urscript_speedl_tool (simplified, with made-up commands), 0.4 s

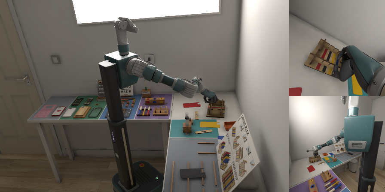R 417 1044 1772, 9 100 0, 92 -8 -38, 10, tips 17 29 106, 18 65 108, 6 44 74, -10 40 66, -22 40 59. Base. Camera 1115, -5 46 89, 99 11 0

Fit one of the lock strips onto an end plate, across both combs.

speedl(in_tool([-0.085, -0.078, -0.094, 0.10, -0.02, -0.22]), a=5)
rq_move(200)
set_thumb([-0.001, -0.011, 0.000])
set_index([-0.001, 0.011, 0.000])
set_middle([0.000, 0.000, 0.000])
set_ring([0.000, 0.000, 0.000])
set_little([0.000, 0.000, 0.000])
set_base([0.000, 0.000, 0.000])
